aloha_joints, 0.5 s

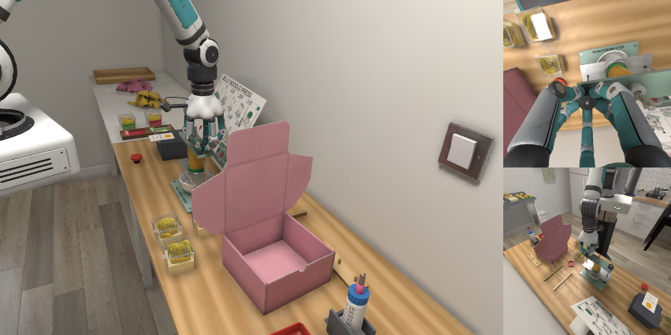R joints -5 32 114 1 34 -4, 536 48 205, -1 1 -100, 99 16 0, 24, tips 0 -20 146, 18 -6 146, 12 17 146, -11 16 146, -19 -6 145. Torso joints 822. Base. Camera 1 -688 606, 62 63 -46, 72 -69 3
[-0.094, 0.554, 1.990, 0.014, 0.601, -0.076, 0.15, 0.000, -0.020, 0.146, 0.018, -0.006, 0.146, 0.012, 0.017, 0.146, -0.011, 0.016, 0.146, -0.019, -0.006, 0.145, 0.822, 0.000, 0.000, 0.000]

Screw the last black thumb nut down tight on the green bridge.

[-0.093, 0.555, 1.989, 0.016, 0.600, 0.977, 0.06, 0.000, -0.013, 0.142, 0.009, -0.002, 0.141, 0.005, 0.009, 0.140, -0.006, 0.008, 0.141, -0.009, -0.003, 0.140, 0.822, 0.000, 0.000, 0.000]
